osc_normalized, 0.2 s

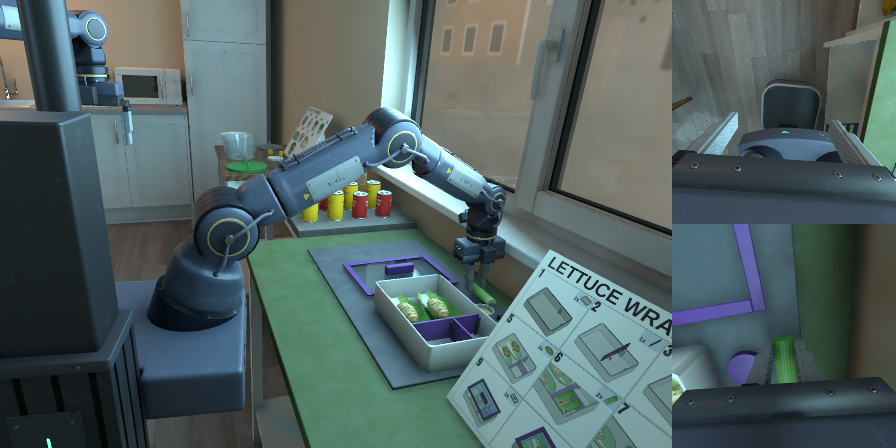R 183 -782 35, 0 -7 -100, 10 -99 7, 24. L 368 81 344, 0 0 -100, 0 -100 0, 110. Base. Camera -677 -254 530, 92 -18 -35, -18 -98 5

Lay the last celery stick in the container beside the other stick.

[-0.008, 0.007, 0.217, 0.007, -0.004, -0.014, 0.62, 0.000, 0.000, 0.000, 0.000, 0.000, 0.000, -1.00, 0.000, 0.000, 0.000]
